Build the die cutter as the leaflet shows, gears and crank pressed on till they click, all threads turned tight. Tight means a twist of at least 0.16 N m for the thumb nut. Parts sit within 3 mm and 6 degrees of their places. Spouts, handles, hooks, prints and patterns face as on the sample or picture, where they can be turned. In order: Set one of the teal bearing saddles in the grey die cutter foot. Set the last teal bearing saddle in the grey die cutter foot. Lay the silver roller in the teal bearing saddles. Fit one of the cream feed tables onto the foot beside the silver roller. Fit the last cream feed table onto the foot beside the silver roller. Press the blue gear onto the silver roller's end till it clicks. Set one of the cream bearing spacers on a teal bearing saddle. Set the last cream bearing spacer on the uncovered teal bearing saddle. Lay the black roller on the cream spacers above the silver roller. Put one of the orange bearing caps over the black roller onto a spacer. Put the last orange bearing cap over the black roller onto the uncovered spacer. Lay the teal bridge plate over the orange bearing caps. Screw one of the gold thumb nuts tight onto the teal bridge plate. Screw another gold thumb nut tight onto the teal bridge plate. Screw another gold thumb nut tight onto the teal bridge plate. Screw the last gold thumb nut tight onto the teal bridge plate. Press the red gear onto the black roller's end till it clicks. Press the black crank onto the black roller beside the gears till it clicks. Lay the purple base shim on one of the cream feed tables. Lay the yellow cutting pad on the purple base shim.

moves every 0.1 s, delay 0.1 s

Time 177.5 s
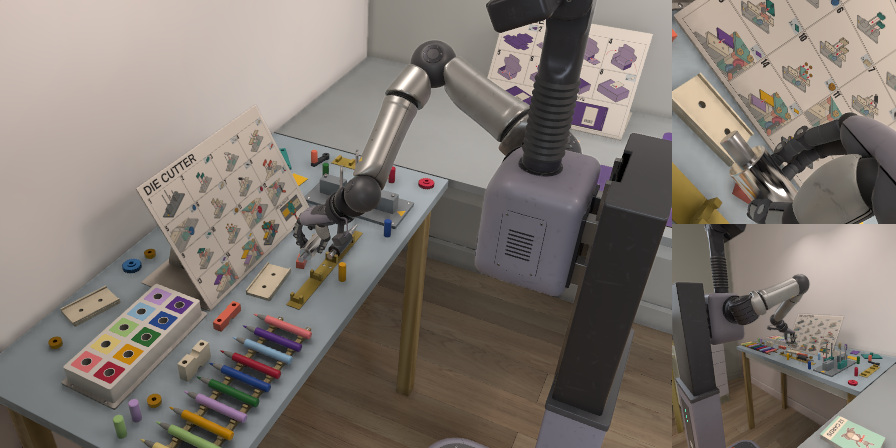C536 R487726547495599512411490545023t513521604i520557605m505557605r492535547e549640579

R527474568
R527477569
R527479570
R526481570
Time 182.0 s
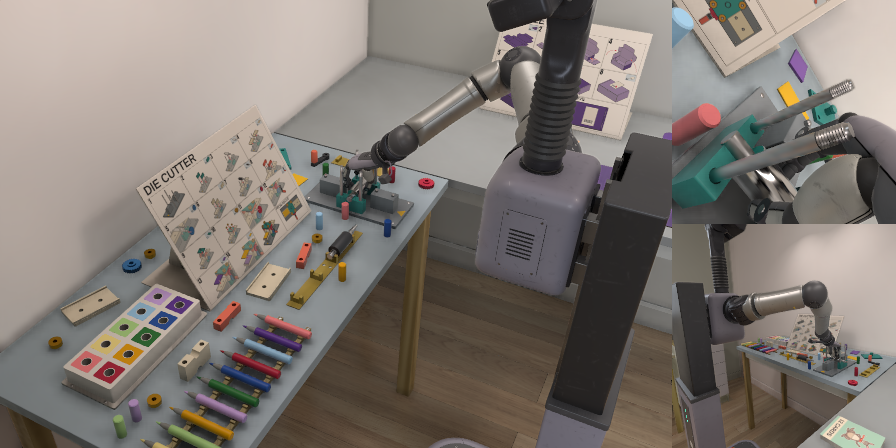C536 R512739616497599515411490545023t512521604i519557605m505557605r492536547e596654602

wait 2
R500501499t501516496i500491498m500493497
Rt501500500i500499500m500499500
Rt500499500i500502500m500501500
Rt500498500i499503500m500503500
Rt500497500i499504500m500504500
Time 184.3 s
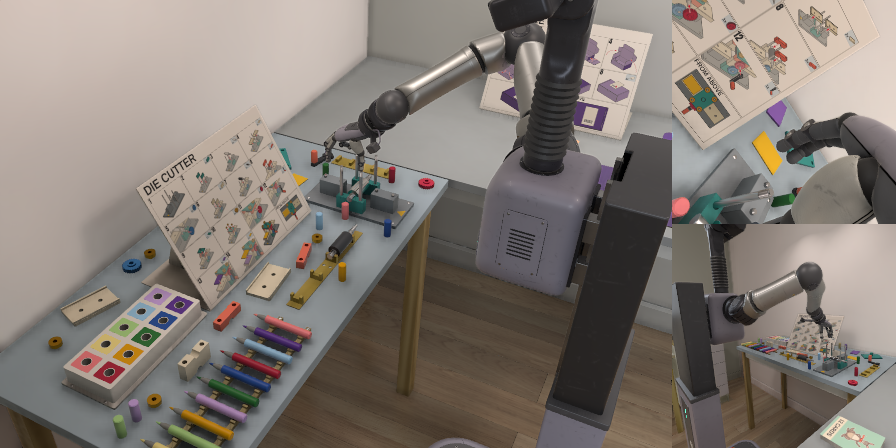C536 R504712603497599513411491544065t512501604i520579606m506578605r492534555e594639598

R456515432495497499500
R456518432495497499500
R456520432495497499500
R457521432496498499500e438513472
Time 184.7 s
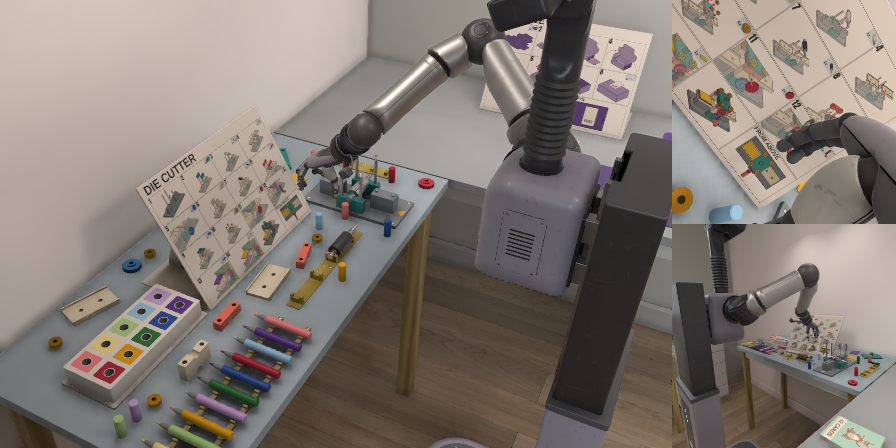C536 R489717581498600508409495542066t512500604i520579606m506578605r492534555e572635592

R457522433496498500500
R459523435496498500500
R462523440496498500500
R468520449497498500500
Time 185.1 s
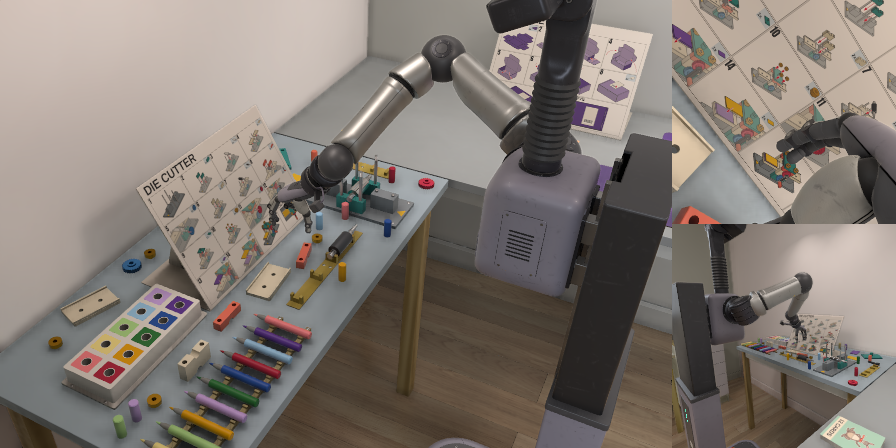C536 R475724559500600503408498540066t512500604i520579606m506578605r492534555e551640581

R476515462
R485509476499499500500
R493504488
hold
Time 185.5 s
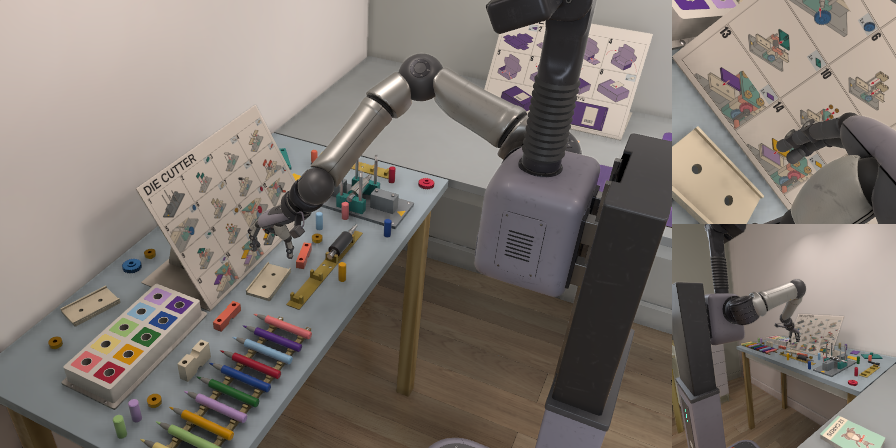C536 R465730544500600501408500539066t512500604i520579606m506578605r492534555e540645572

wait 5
R501499500
hold
hold
hold
R499507498
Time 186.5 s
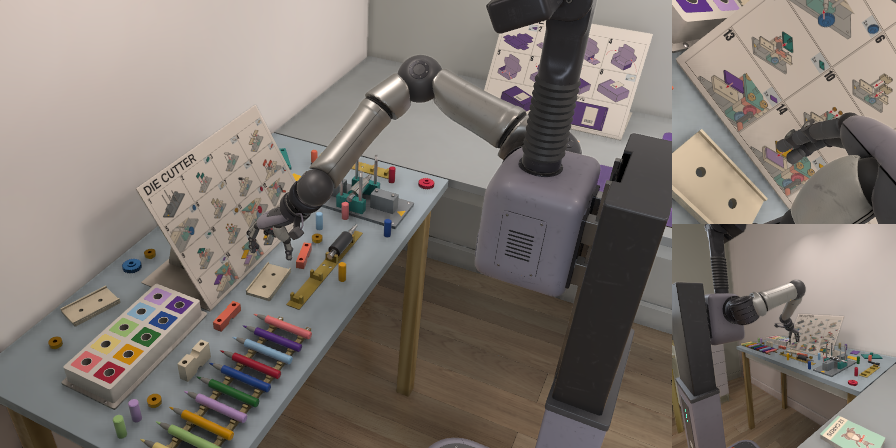C536 R465730544500600500408500539066t512500604i520579606m506578605r492534555e540646571

R497514496
R495525494
R494530494e489524494
R495531495
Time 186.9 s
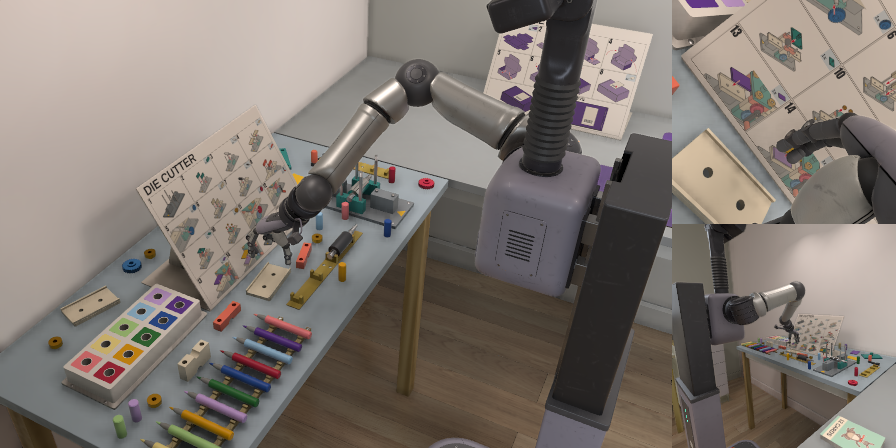C536 R464734543500600500408500539066t512500604i520579606m506578605r492534555e538648570

R497529496
R499524497
R500519498
R500511498
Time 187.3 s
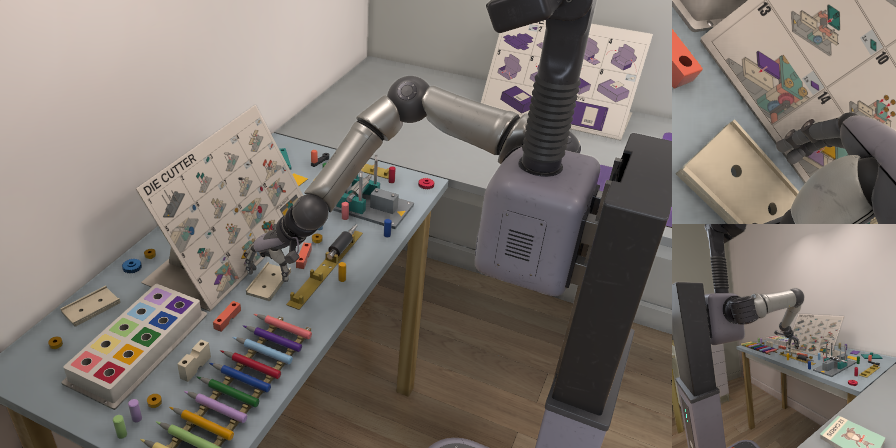C536 R463744542500600500408500539066t512500604i520579606m506578605r492534555e535656568

R501505499
hold
Rt500505500i500497500m500495500
Ri500496500
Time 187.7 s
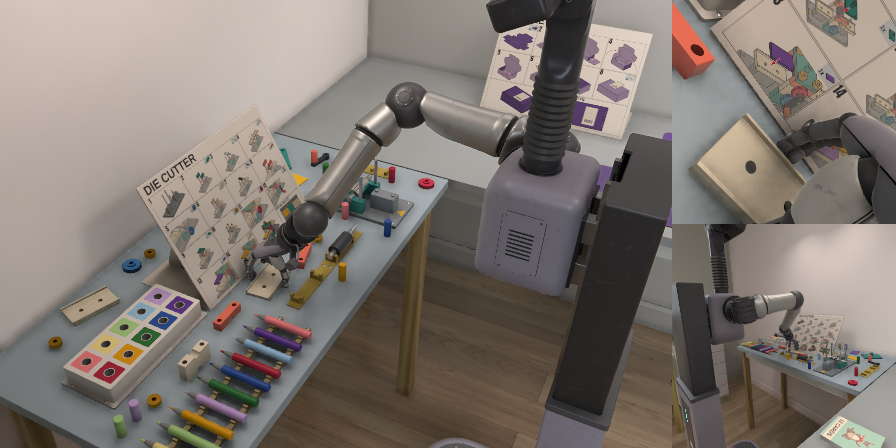C536 R463748541500600500408500539066t512500604i520579606m506578605r492534555e534658567

Rt500505500m500495500
Rt500505500i500496500m500495500
Rt500505500i500496500m500495500
Rt501500500m499500500
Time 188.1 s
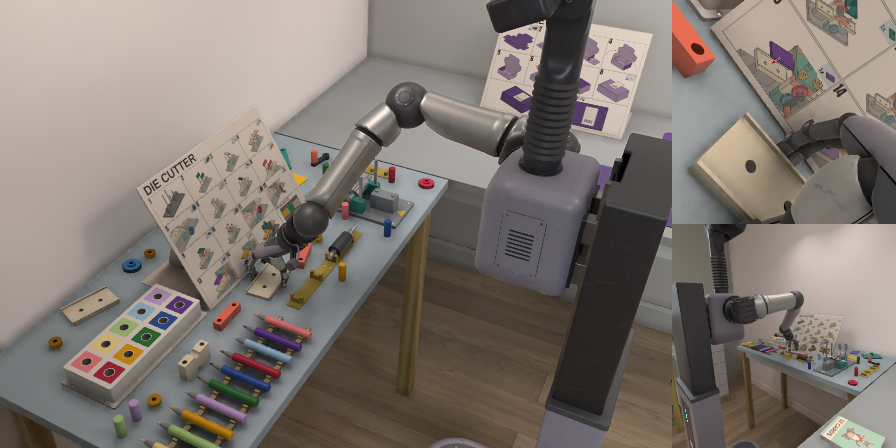C536 R463748541500600500408500539057t512505604i520575606m505573605r492534555e534658567

Ri500496500m500501500
Rt500504500i501500500m500498500
Rt500512500i500497500m500494500r500500499
Rt500518499i500494500m500492499r500500497
Rt501519498i499492499m500491498
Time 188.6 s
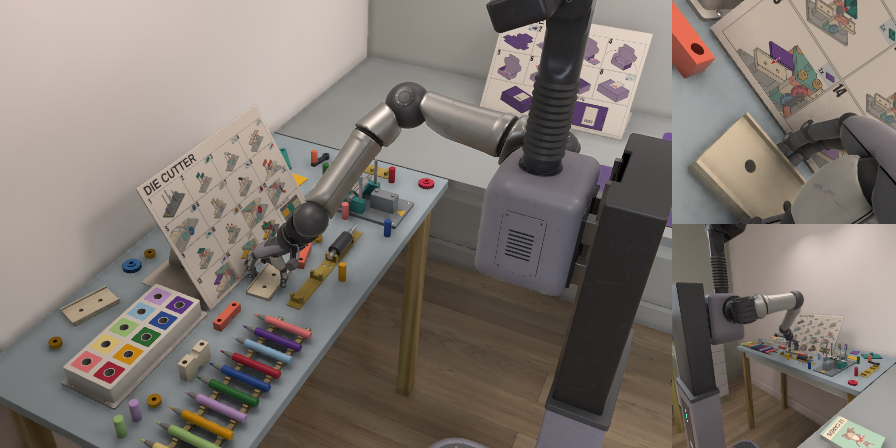C536 R463748541500600500408500539053t513507605i520572606m505572605r492534555e534658567

Ri499491499m500490498
Rr500500498
Rr500500498
Rr500500498
hold
Rr500501498
R500494500
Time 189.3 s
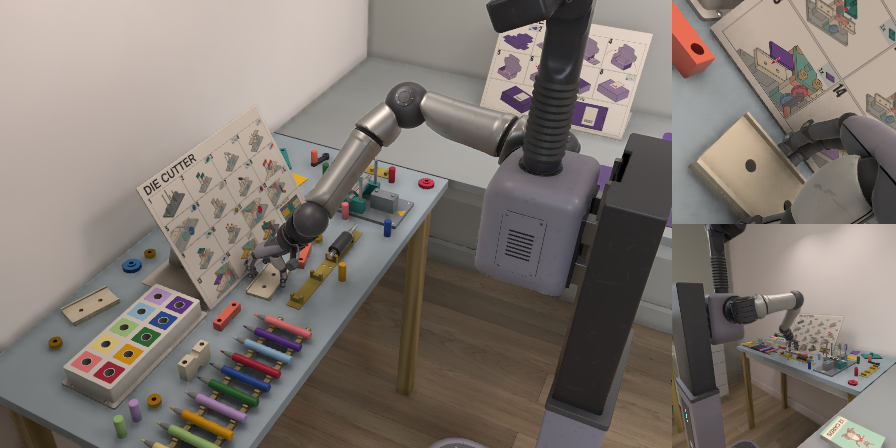C536 R463748541500600500408500539051t513508605i520572605m505572605r492534550e534658567

R500485500
R500473508500501500500t500518498r500501498
R501464522500503500500
R501458539500506500500
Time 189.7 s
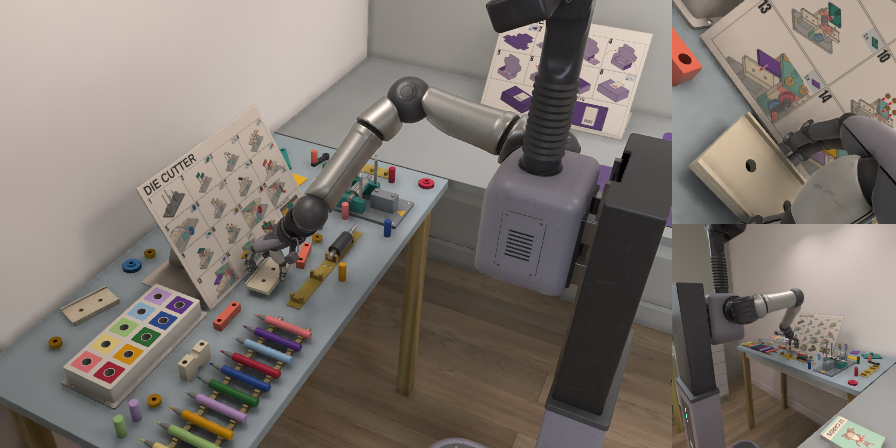C536 R463742543500600500408500539051t513508605i520572605m505572605r492536548e535656568

R501456553500509500500e525476525
R502455561500513500500
R504455564500516500500
R507456565500519500500
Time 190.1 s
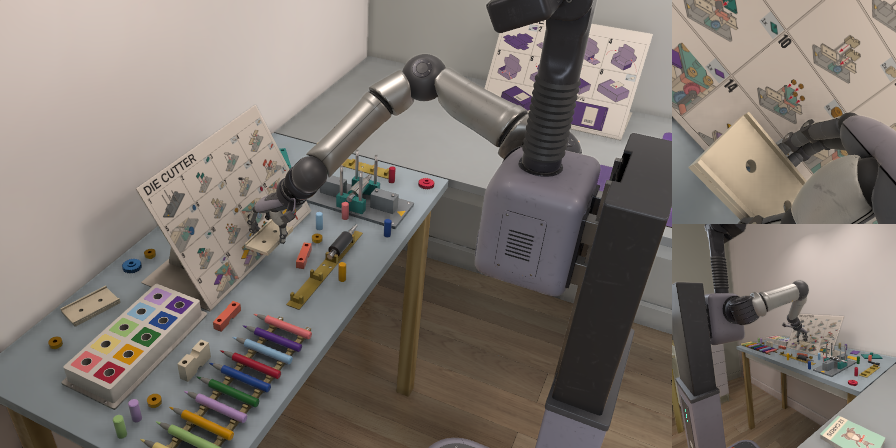C536 R463728560500600500413500549051t512508605i520572605m505572605r492536547e542647575

R512458565500521500500e526483518
R517460565500524500500e526486517
R522462566500527500500e525488516
R528466566501531500500e524488513
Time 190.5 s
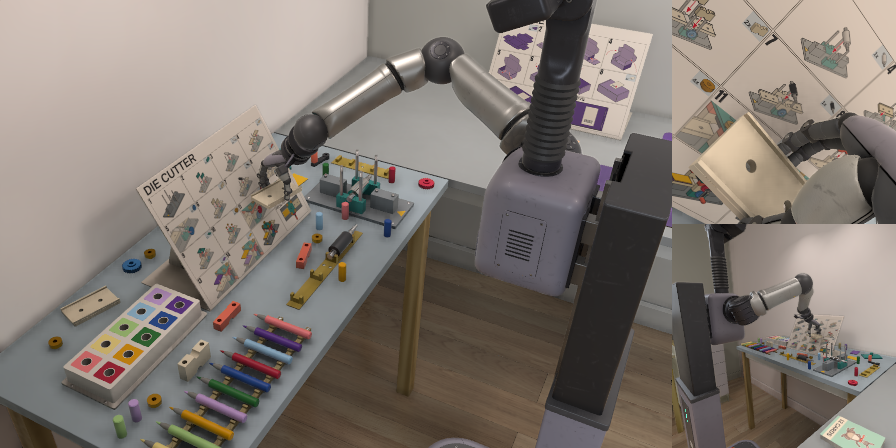C536 R467715582500600500428500569051t512508605i520572605m505572605r492536547e551641582

R534472564501534500500e523490512
R539481562501536500500
R543491558500537500500
R544505553500538499500
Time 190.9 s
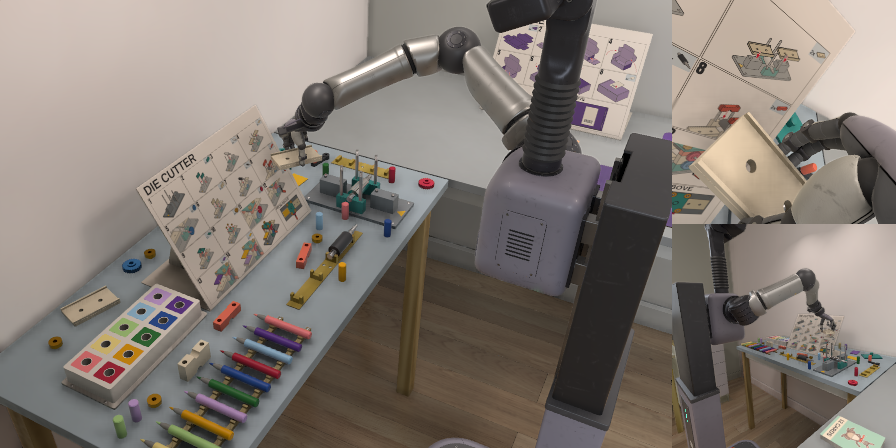C536 R478706604500600500459500591051t512508605i520572605m505572605r492536547e559638586

R542519545500539499500e505510508
R537531536501539499500e496517506
R530541528501539500500e488525504
R523544520501537500500
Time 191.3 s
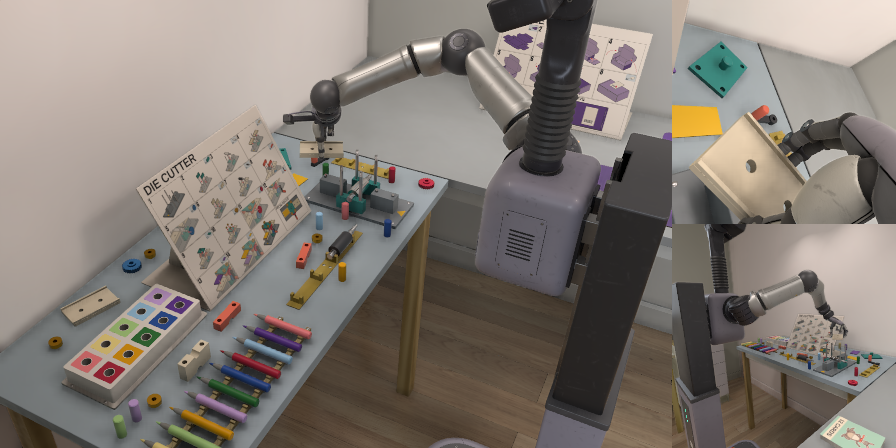C536 R491713619500600500503500600051t512508605i520572605m505572605r492536547e562640589

R516543514500533500500
R510535508500527500500
R506526505500520500500
R504516502501513500500
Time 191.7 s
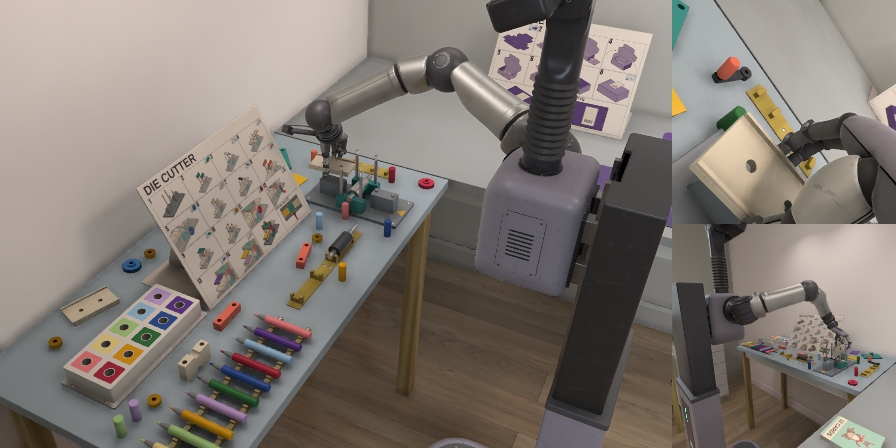C536 R496727625500600499539501592051t512508605i520572605m505572605r492536547e556649588

hold
R501502499
Rt502518498
hold
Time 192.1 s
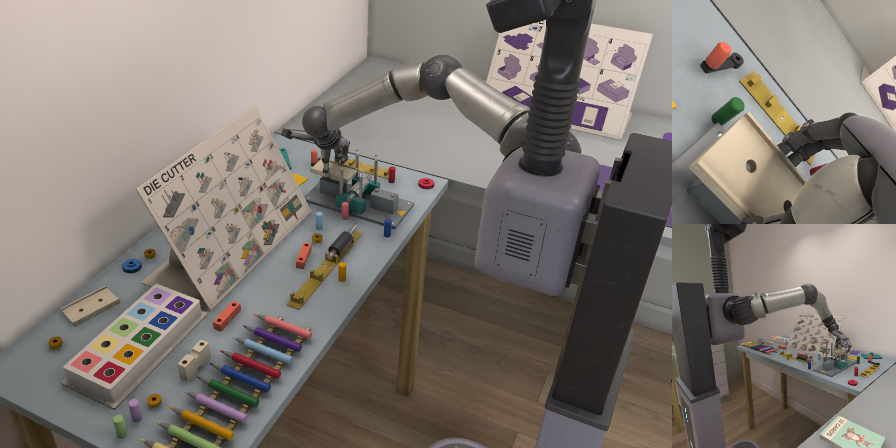C536 R497730625500600500547500588051t512508605i520572605m505572605r492536547e553653587

hold
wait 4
R500499499499500500500
R499501499499500499500
R499503500498500499500
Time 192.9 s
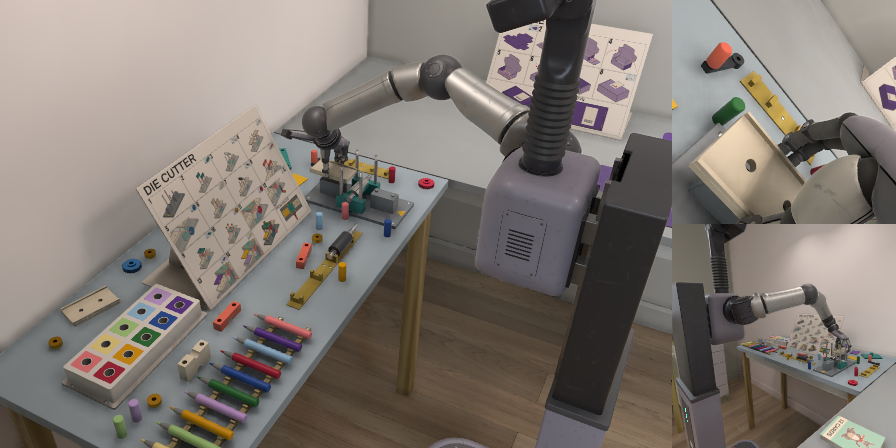C536 R497730625500600500547500589051t513508605i520572605m505571605r492536547e553653587

R499505500
R500505500499499499500
R500506499
R500505499
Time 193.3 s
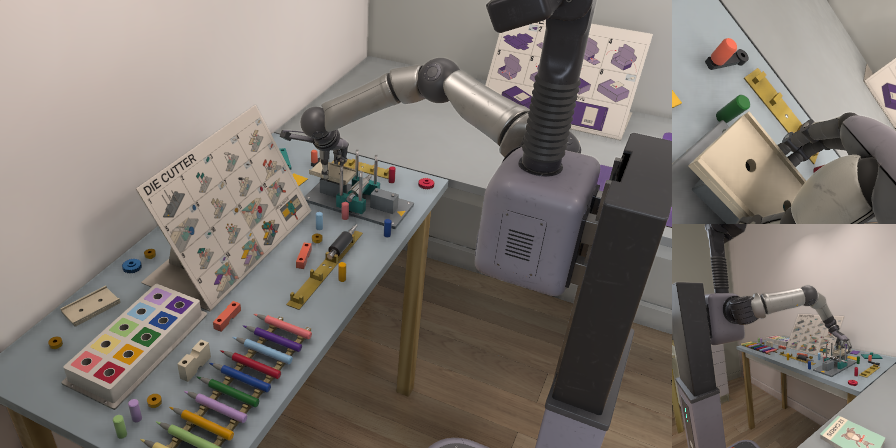C536 R497732626501600498546501589051t513508605i520572605m505571605r492536547e552654587

R500506499
R500506499
R501506499
R501505499
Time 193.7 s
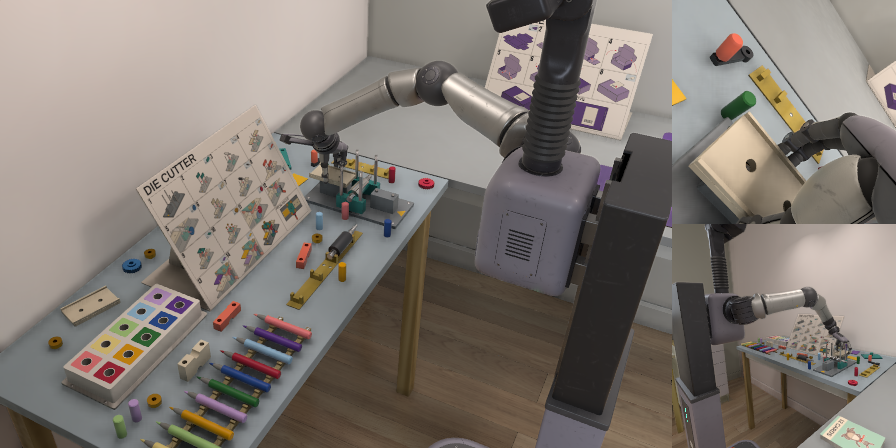C536 R497734626502600498546501589051t513508605i520572605m505571605r492536547e551656587

hold
hold
hold
Rt500509499i500496500m500495499
Rt499500500i500499500m500499500
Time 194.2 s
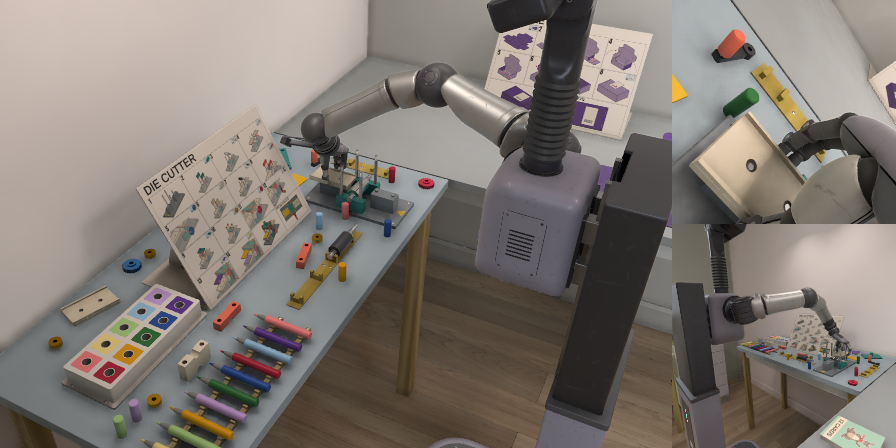C536 R497735626502600498546501589052t513507604i520572605m505571605r492536547e551656587

Rt500499500i500502500m500502500
Rt500498500i500503500m500503500
Rt500497500i500504500m500504500
Rt500495500i500505500m500505500r500499502
Rr500499504
Rr500498505
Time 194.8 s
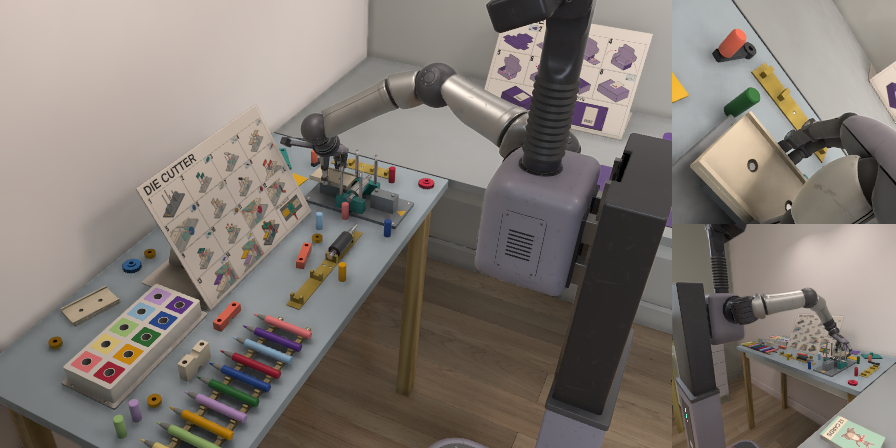C536 R497735626502600498546501589063t513502605i520577605m505577605r492535548e551657587

Rr500499505
Rr500499504
R500493499r500500503
R500484499
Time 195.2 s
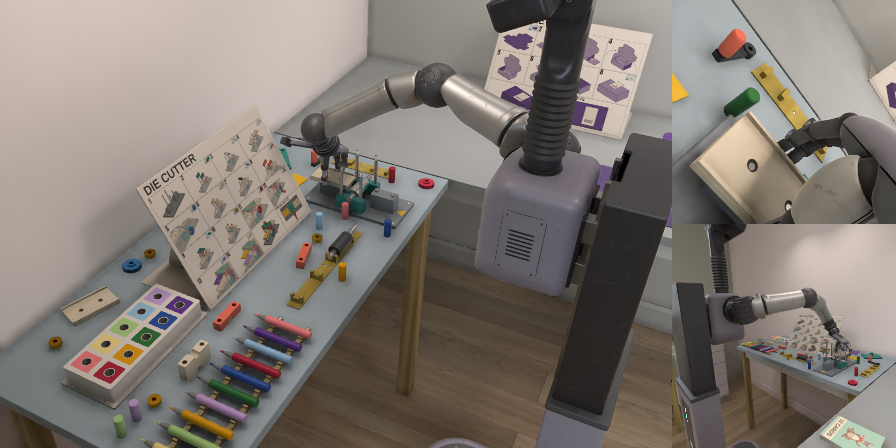C536 R497735626502600498546501589065t513500604i520578605m505578605r492534554e551657587

R499474493500499500500
R497467483500496500500e510477501
R493465468500491500500e511473500
R490465452500485501500e510470498
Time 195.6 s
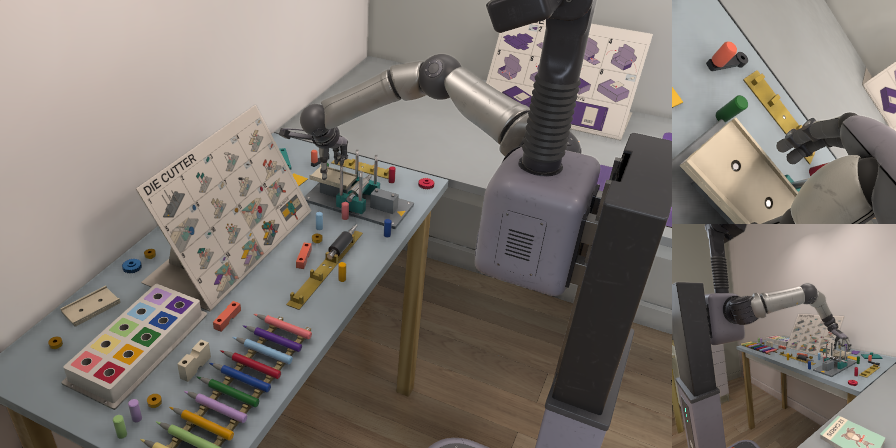C536 R496727623502600498544501590065t513500604i520578605m505578605r492534555e552652587

R487468438500480500500e507468493
R485471430500476500500e503469489
R484475426501474500500e499473486
R484477425500473501500e497476484
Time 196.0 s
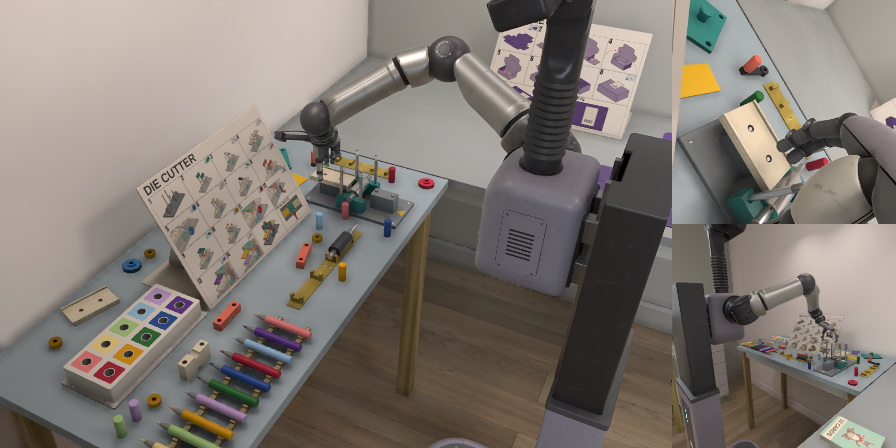C536 R492717603502600499522501598065t513500604i520578605m505578605r492534555e555642585

R484479425500473501500e495479483
R484480424500472500500e492481481
R484482424500471500500e490484479
R484483424500471500500e488486477
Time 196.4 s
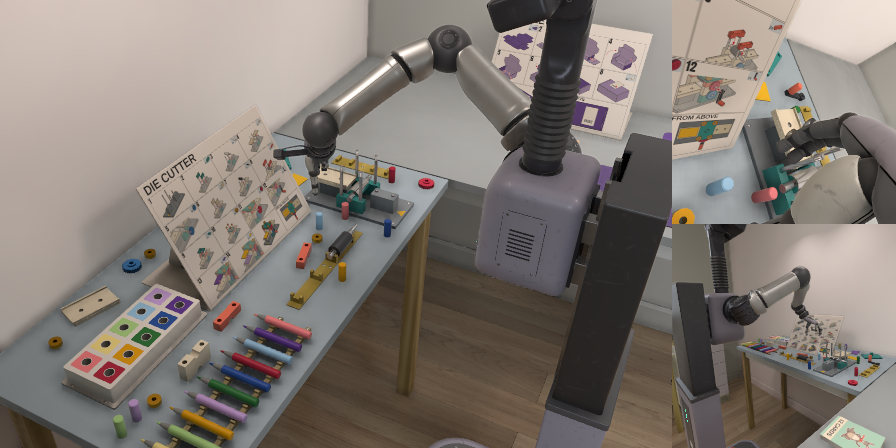C536 R486710579501600500490500600065t513500604i520578605m505578605r492534555e553634579

R484484424500471501500e487488476
R484485424500472501500e485490474
R484487424500473501500e483493472
R484489424500474500500e481495469
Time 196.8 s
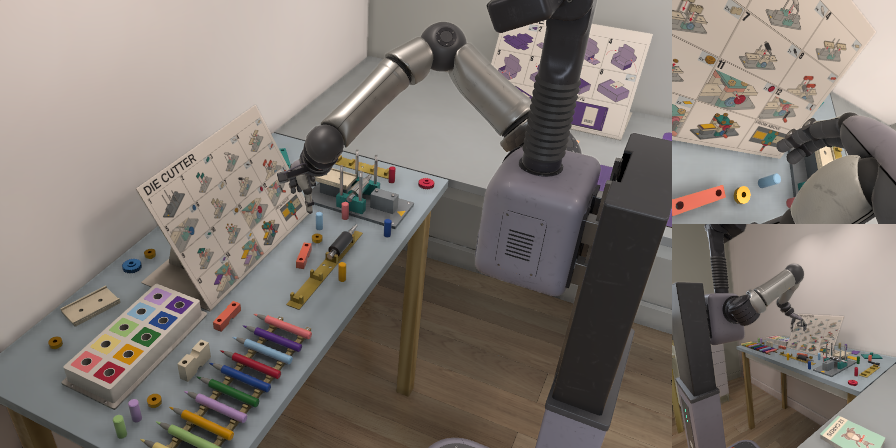C536 R481705553500600500458500591065t513500604i520578605m505578605r492534555e549630571

R485491427499477500500e481498469
R486494434499480500500e482501470
R489497446499485500500e485503475
R492499461500489501500
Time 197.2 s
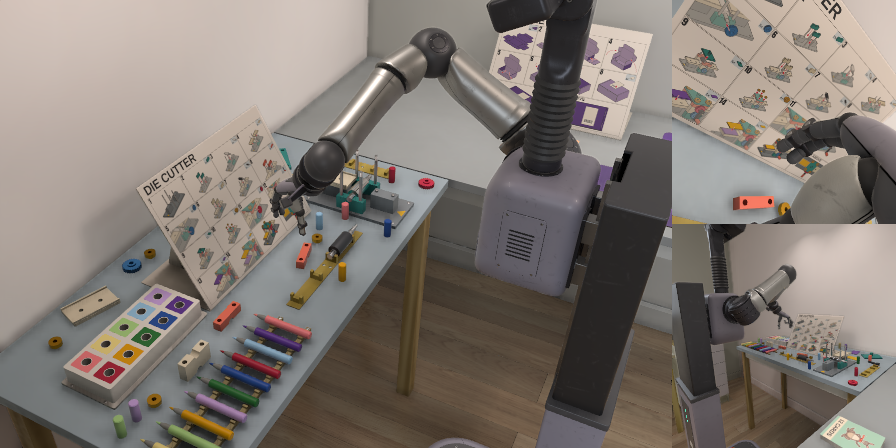C536 R476703530501600500436500577065t513500604i520578605m505578605r492534555e543629561

R495500475
R497500487500497501500
hold
hold
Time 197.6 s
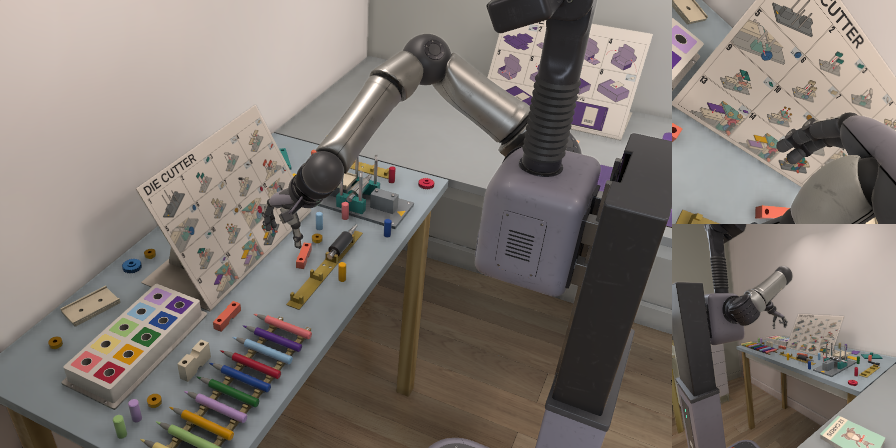C536 R474703521500600500430500572065t513500604i520578605m505578605r492534555e540629555

R501500500
hold
B501500500
B505503500
B513510500
B524517500
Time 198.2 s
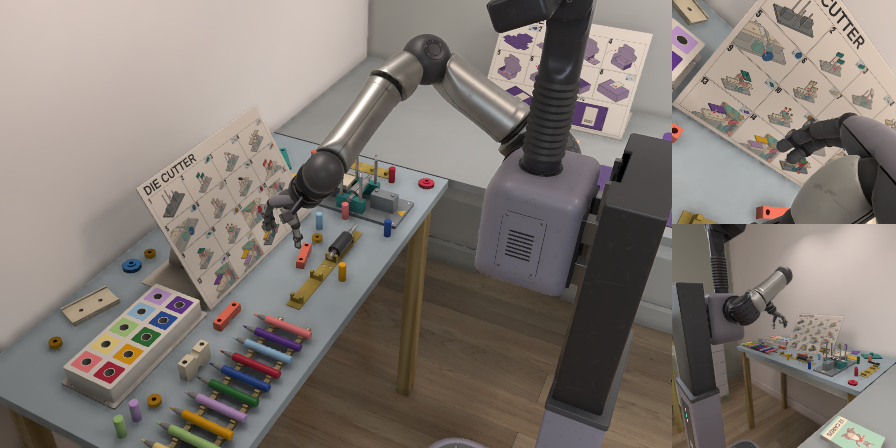C536 R474702522500600500430500572065t513500604i520578605m505578605r492534555e539629555

B533524500
R495502498500500499500 B542530500
B548535500
R499500499 B553538500
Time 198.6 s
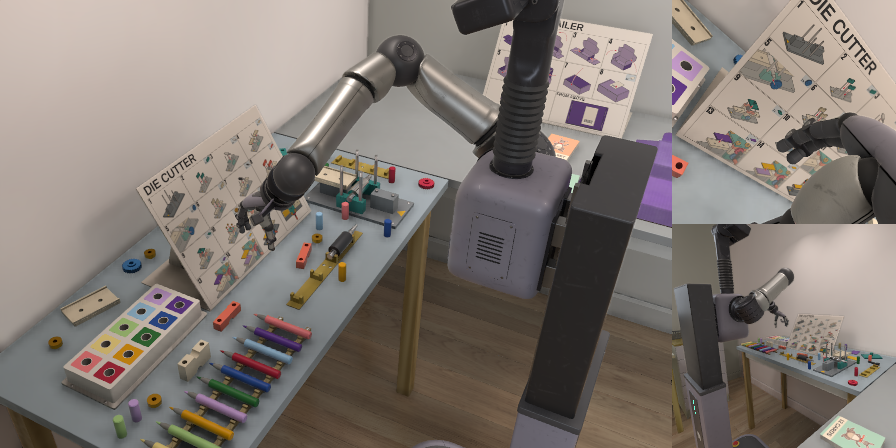C536 R459703519500600500430500572065t513500604i520578605m505578605r492534555e524629553

B555540500
B556541500
B555540500
B553538500
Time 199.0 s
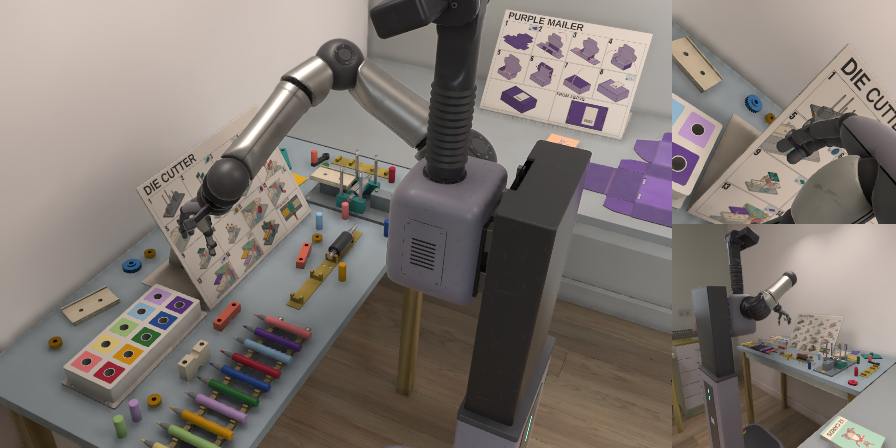C536 R431703515500600500430500572065t513500604i520578605m505578605r492534555e497629549

B548535500
B542531500
B534525500
B525518500
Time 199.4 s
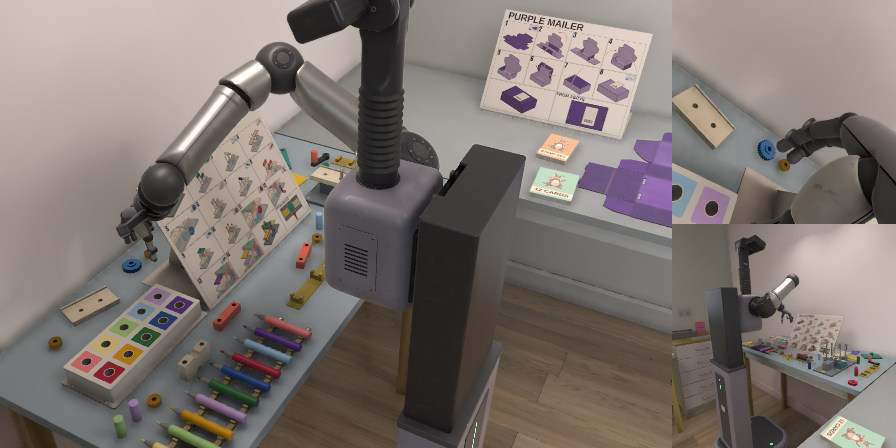C536 R406703512500600500430500572065t513500604i520578605m505578605r492534555e472629545

B515510500
hold
hold
hold
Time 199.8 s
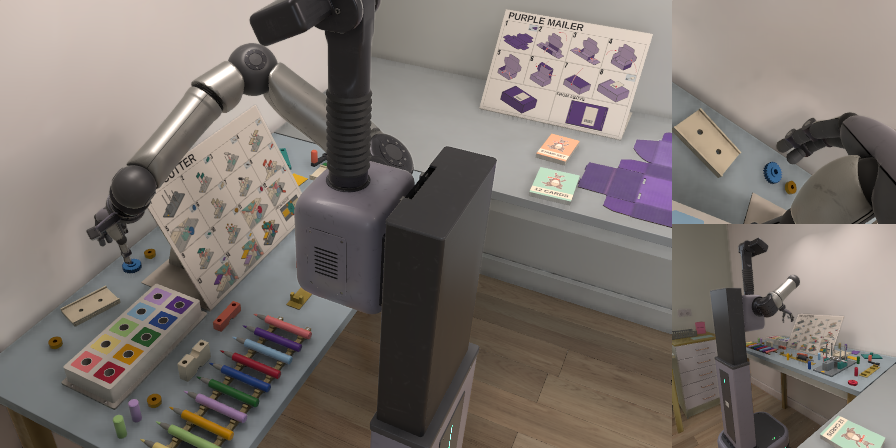C536 R397703510500600500430500572065t513500604i520578605m505578605r492534555e463629544

hold
hold
hold
hold
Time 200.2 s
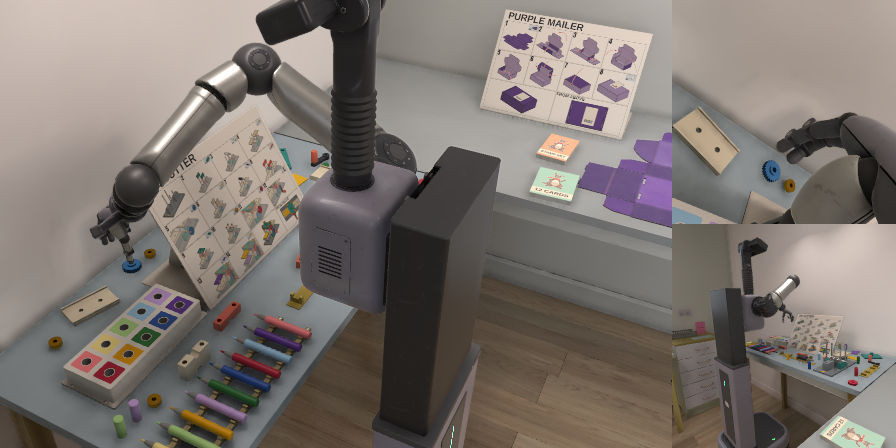C536 R398703510500600500430500572065t513500604i520578605m505578605r492534555e464629544

hold
R494502503
R487507507
R477519512
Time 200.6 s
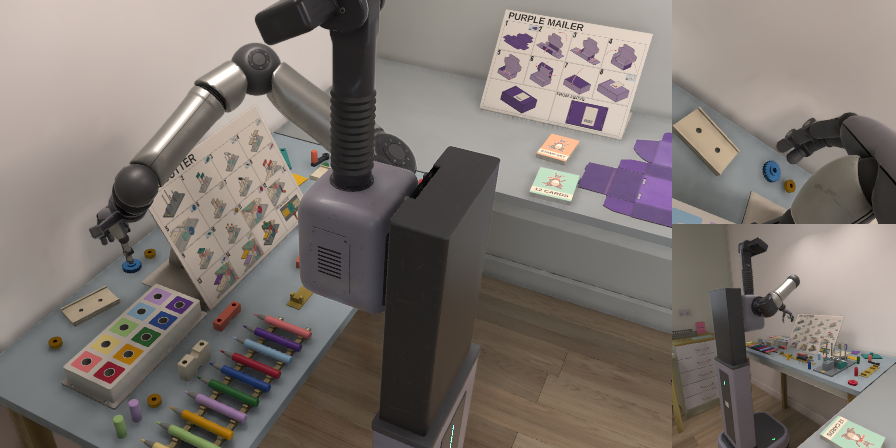C536 R398703510500600500430500572065t513500604i520578605m505578605r492534555e463630544

R471530515
R466542519e481535497
R464549520e480541496
R466550519e481543494
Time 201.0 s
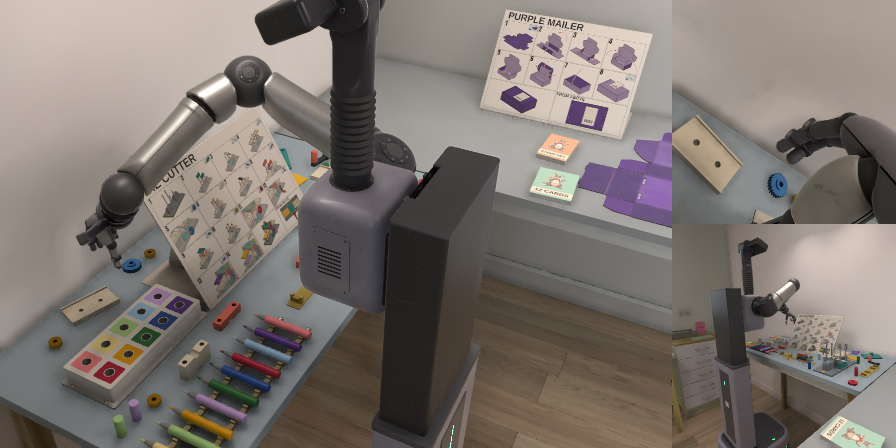C536 R389711515500600500430500572065t513500604i520578605m505578605r492534555e459636543

R470545517e484540492
R477535512
R485525508
R492513504
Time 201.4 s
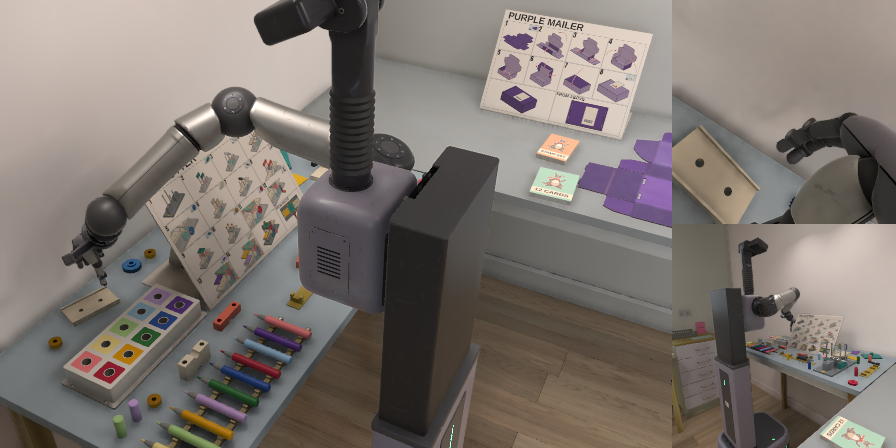C536 R378727521501600500430501572065t513500604i520578605m505578605r492534555e453650541

hold
hold
hold
hold
hold
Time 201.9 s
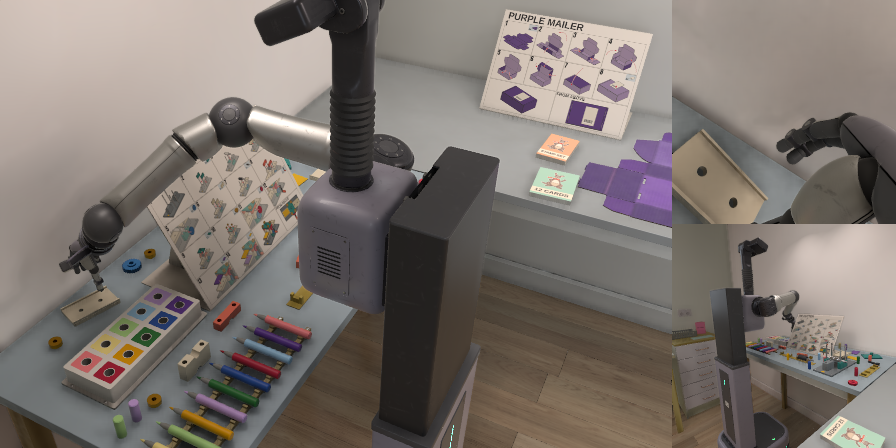C536 R376730522500600500430500572065t513500604i520578605m505578605r492534555e452653540

R501500500
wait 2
R499507499
R497514498
R494524497
R492530497
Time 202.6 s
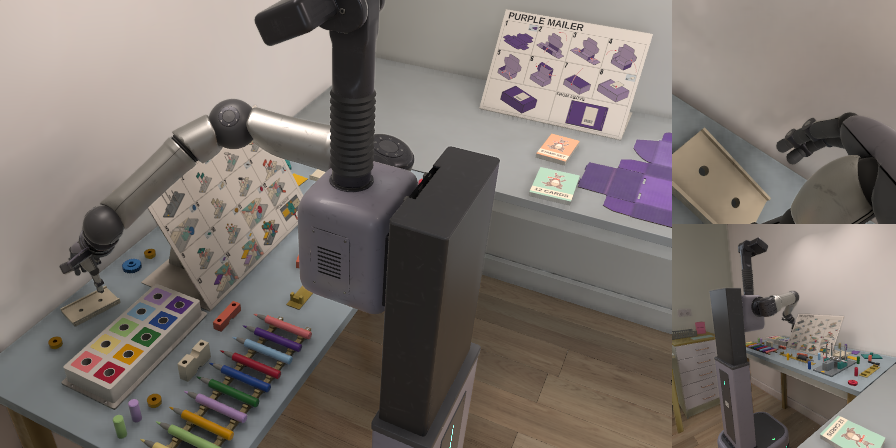C536 R376732522500600500430500572065t513500604i520578605m505578605r492534555e452655539

R494532497
R496529498
R498523498
R499518499
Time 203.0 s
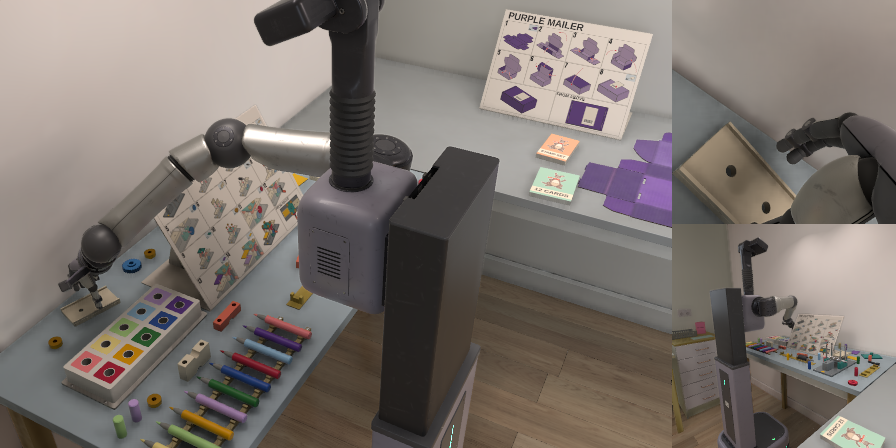C536 R374741522500600500430500572065t513500604i520578605m505578605r492534555e450663535

R500511499
hold
hold
hold
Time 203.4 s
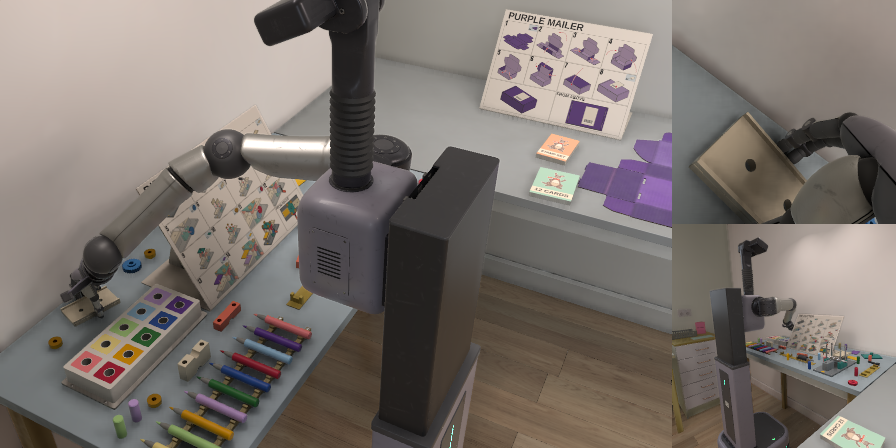C536 R373747521500600500430500572065t513500604i520578605m505578605r492534555e450666534

Rt500504500i500495500m500495500
Rt500505500i500494500
Rt500505500i500494500m500495500
Rt500505500i500494500m500495500
Rt500505500i500494500m500495500
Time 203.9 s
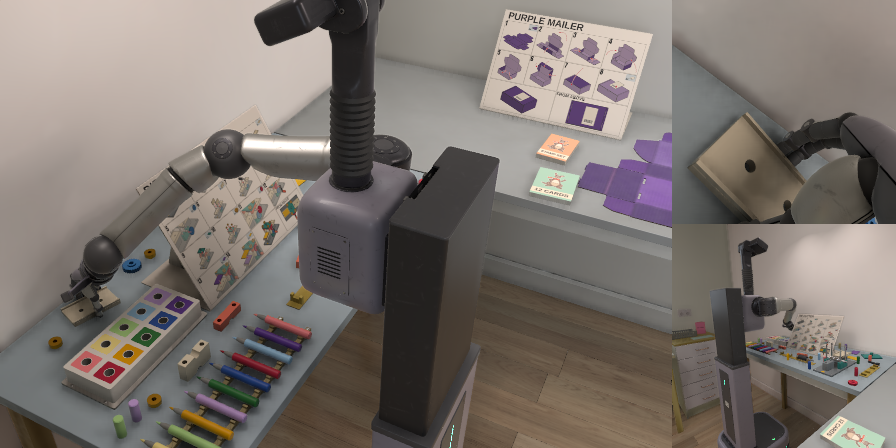C536 R373748522500600500430500572057t513504604i520574605m505574605r492534555e450666534

Rt499500500i500499500m500495500
Rt500507500i500498500m500498500
Rt501514500i500495500m500496500r500500498
Rt501521499i499492500m500494499
Rt501519499i499491500m500492499r500500497
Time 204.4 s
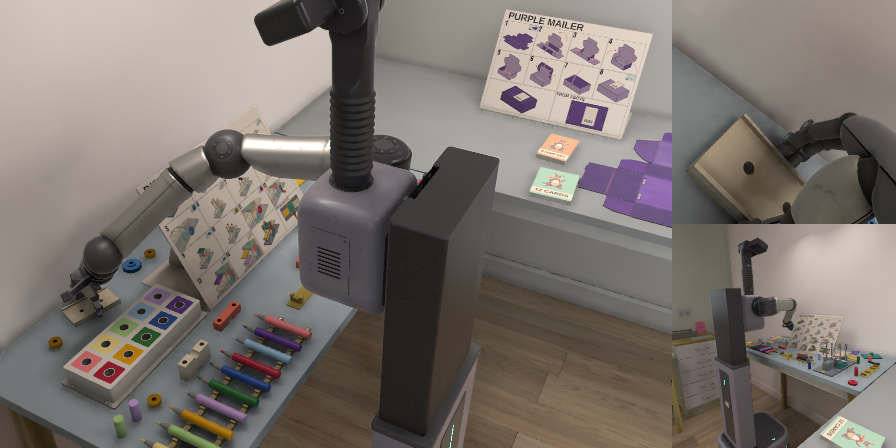C536 R373747522500600500430500572053t513506605i520571605m505571605r492534555e450666534

Rt501518498i499490499m500491498
Rr500500498
Rr500500498
hold
Rr500500498
R501494499e501499505
